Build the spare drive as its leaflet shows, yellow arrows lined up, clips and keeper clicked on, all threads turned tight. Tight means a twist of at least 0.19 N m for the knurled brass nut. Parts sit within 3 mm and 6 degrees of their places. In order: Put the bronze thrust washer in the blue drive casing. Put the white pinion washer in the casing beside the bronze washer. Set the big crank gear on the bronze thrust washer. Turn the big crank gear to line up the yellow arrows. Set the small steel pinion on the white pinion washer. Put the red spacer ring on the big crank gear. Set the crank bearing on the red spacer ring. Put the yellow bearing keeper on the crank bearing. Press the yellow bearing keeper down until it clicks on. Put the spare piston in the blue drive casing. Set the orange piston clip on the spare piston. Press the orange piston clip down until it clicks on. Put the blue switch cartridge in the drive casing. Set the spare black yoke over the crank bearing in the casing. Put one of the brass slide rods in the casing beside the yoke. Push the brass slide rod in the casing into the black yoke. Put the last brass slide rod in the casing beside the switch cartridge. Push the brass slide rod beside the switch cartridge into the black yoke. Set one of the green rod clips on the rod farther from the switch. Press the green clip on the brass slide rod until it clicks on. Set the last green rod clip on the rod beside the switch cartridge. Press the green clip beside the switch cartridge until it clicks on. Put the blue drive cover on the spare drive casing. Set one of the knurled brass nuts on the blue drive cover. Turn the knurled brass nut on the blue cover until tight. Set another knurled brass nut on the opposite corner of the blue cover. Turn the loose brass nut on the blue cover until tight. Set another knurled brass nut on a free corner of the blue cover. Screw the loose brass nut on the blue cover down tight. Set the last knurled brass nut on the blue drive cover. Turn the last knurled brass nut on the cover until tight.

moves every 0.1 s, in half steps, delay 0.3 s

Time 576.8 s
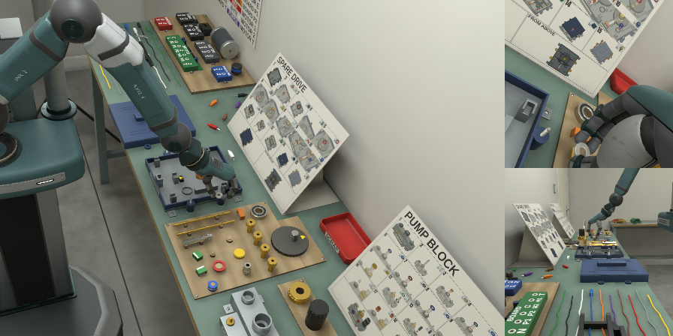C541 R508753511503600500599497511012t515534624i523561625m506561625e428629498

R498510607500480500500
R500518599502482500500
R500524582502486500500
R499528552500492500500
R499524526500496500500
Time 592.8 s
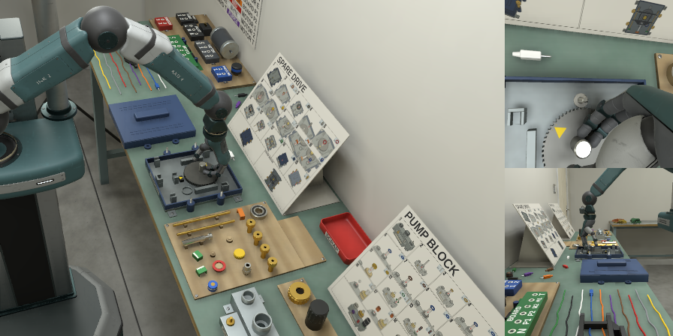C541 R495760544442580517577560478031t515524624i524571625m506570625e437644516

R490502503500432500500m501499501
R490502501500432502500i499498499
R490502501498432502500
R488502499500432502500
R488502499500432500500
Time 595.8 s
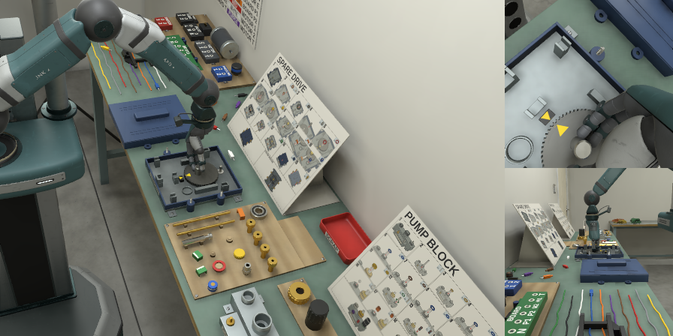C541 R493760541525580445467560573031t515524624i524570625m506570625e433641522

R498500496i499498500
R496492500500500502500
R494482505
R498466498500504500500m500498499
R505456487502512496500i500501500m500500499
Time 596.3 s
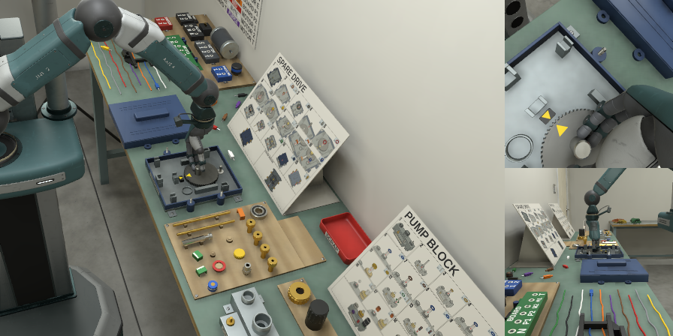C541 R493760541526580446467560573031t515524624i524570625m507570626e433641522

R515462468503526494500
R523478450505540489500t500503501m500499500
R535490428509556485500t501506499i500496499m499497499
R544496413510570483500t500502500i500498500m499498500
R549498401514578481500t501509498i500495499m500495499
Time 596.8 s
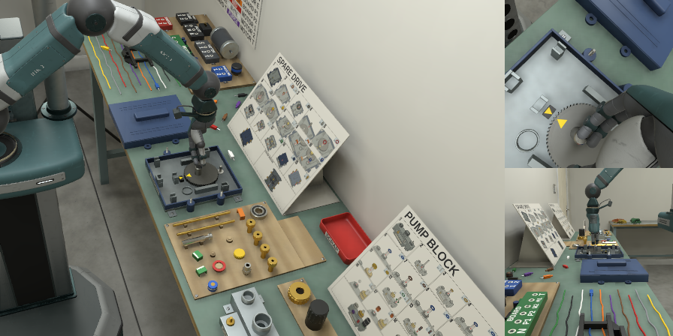C541 R495751535520580443482560578030t515524624i523569625m507569625e430636518

R550500395516582478500t500498501i500502501m500501501
R550502393518582478500t500506499i500498500m500498500
R550502391518580478500t499496501i500501501m500502501
R550502391520578476500
R547502389520578476500
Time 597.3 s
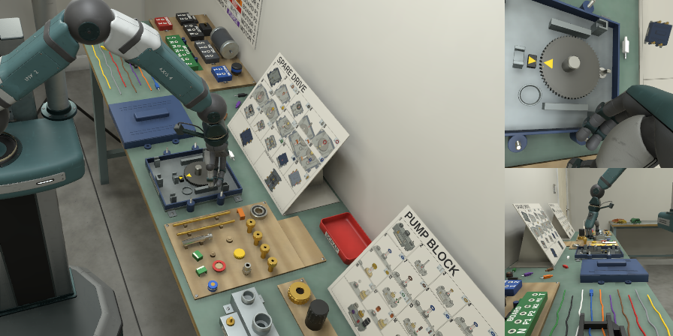C541 R507751511495586449547547574021t516530624i523567625m506566625e432634504

R547502389522576474500
R545502387522574474500t500499500
R545502387523572472500
R543504387523570472500
R538508394523564472500
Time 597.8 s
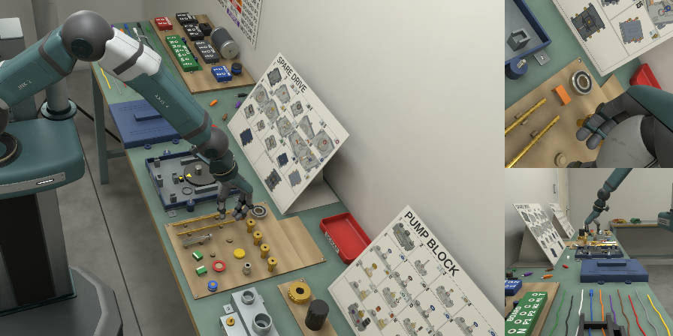C541 R519752484486596474593521530025t515527624i523567626m506567625e434636490

R533510404522556474500
R523512431516538480500
R514512458509522487500
R506510481503510494500
hold
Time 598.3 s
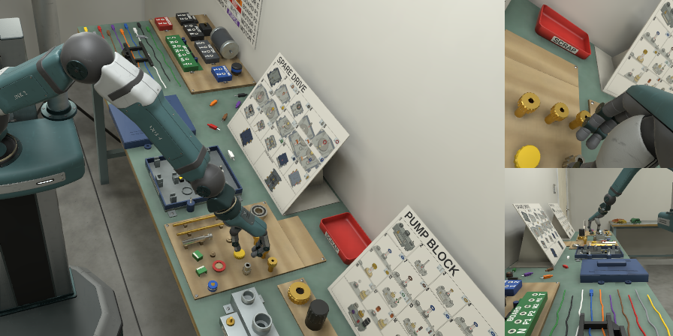C541 R528753461500600497598500482025t515527624i523567626m506568625e436640480

hold
R498500498
hold
R498508500
R498516500
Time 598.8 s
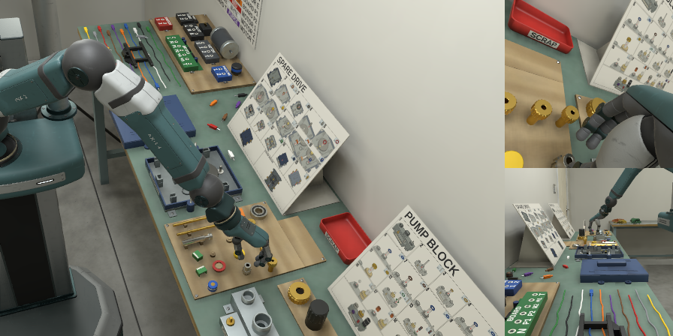C541 R529755458503600499597497475025t515527624i523567626m506568625e438642477

R498524500
R498528498
R500526500
R500520500
hold
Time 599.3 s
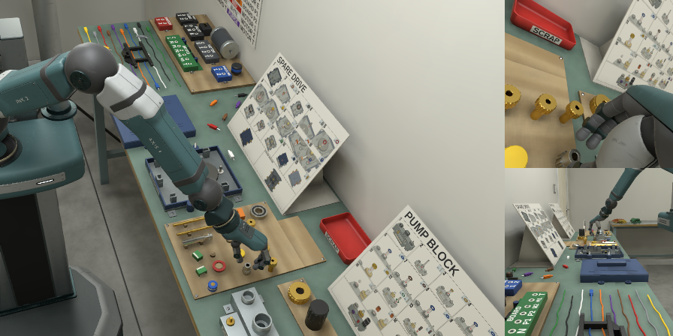C541 R529759458503600499597497476025t515527624i523567626m506568625e439643477

hold
hold
R500500500t500505500i500494500m500495500
hold
Rt500505500i500493500m500495500
Rt500504500i500495499m500495500
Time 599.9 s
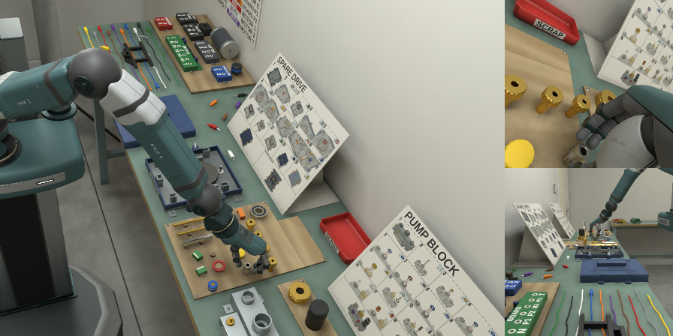C541 R529762458503600499597497475025t515527624i523567626m506568625e440646477

Rt500504500m500495500
Rt500500499m500499500
Rt501504499i500497499m500499499
Rt501508498i499495499m500498498
Rt501509498m500497498
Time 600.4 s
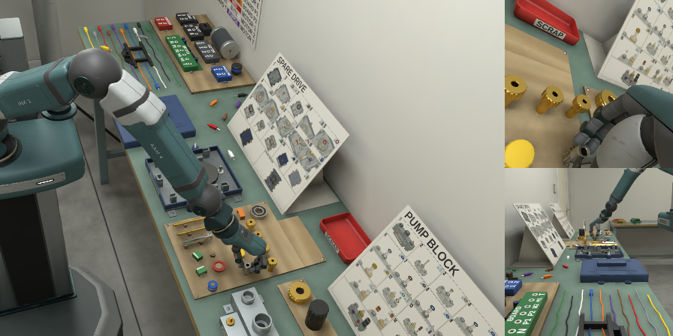C541 R529762458503600499597497476011t515533625i524559625m506559626e440646477

Rt501509498i499494499m500496499
Ri499494498
hold
Rt501509497i499494498
R500494500t501510497
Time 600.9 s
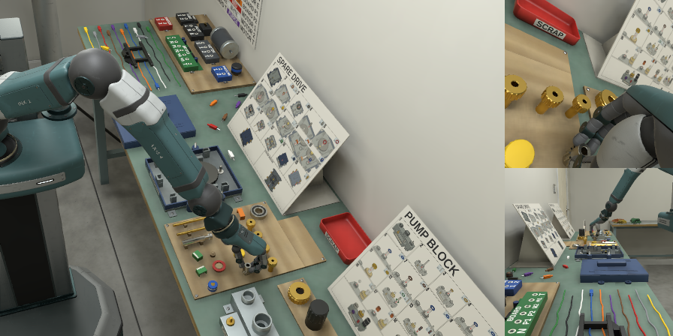C541 R529762458503600499597497476009t515534624i524558626m507559625e440646477

R500482500
R497466510500498500500m499496498
R493452529500496500500
R485454554500492500500
R480466580500486500500t501510497m500496498
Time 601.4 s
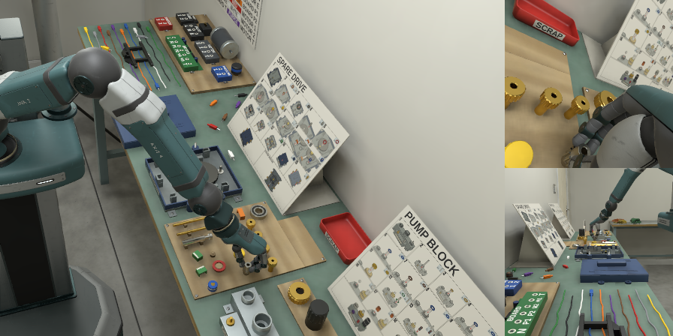C541 R529761458503600499597497476008t515534624i524557626m507559625e440645477

R477480597500482500500t501511497i499494498m500495498
R478488603500482500500t501512496
R476494605500482502500
R476498607500482502500i498494498
R476500607500480500500t501510497
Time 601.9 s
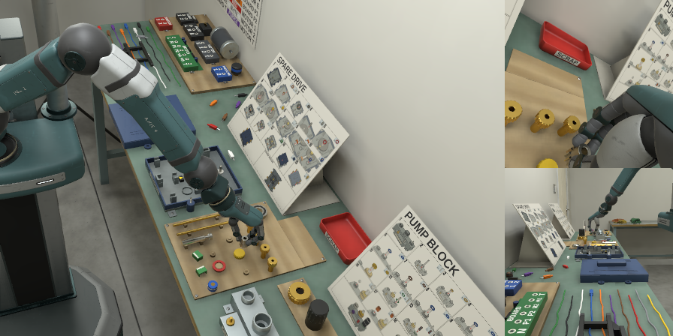C541 R525751473504600499599496485008t515535624i524557625m506558625e434636484

R476500607500480500500
R476498607500480500500
R476500609502480502500
R476500609502480500500
R474500607500480500500
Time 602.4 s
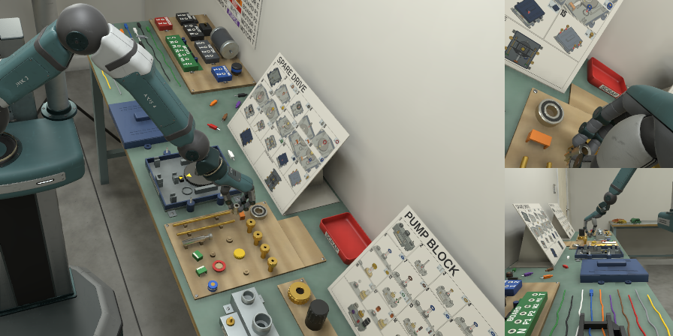C541 R519751500504600499600496502007t515535624i524557626m506559625e431632495

R474500607500480500500
R474502607500480500500
R476508603500480500500
R479512594500482500500
R483516572500486500500
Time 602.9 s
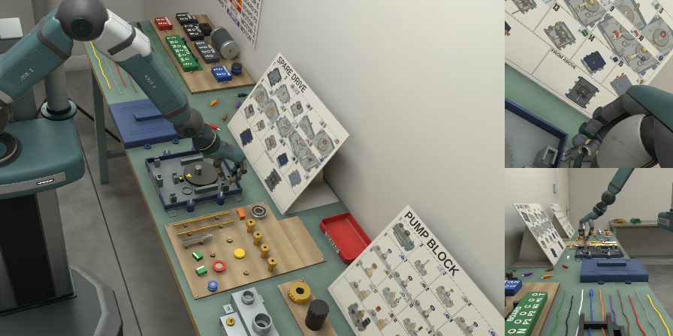C541 R513751527504600500598496520007t515535624i524557626m506559625e429631506

R488520543
R494516523502498500500
R497508510
R498502504500500500500
R498500500
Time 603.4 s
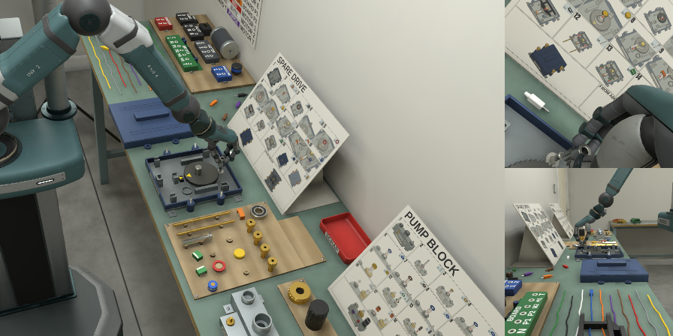C541 R509754547503600501594497534007t515535624i524557626m506559625e429634515

hold
R500500500
R500506500
R500510500
R500512500
R500512500
